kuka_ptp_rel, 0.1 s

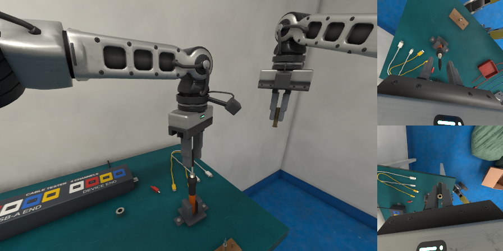R joints 127 21 -121 45 -55 104 -127, 549 -243 263, 0 0 -100, -57 -82 0, 10. L joints 126 4 -112 70 -50 87 114, 463 -9 185, 0 0 -100, -83 56 0, 34. Torso joints 233. Base. Camera 133 0 387, 94 0 -34, 0 -100 0

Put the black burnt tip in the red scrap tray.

R: GRIP(0.6)
L: PTP_REL {A1 0.04, A2 -0.03, A3 0.03, A4 -0.09, A5 0.04, A6 0.11, A7 -0.01}
L: GRIP(21.8)
